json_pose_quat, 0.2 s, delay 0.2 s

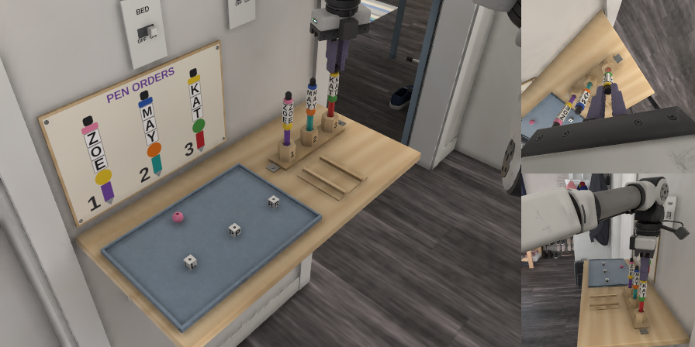R 697 -112 173, 0 0 -100, -45 -89 0, 12. Camera 170 684 670, 52 -56 -65, -73 -68 -1
{"arm": {"position": [0.697, -0.112, 0.173], "rotation": [0.001, 0.973, -0.231, 0.002], "gripper": 0.012}}

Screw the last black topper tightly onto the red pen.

{"arm": {"position": [0.697, -0.112, 0.170], "rotation": [0.002, 0.760, -0.650, 0.001], "gripper": 0.009}}
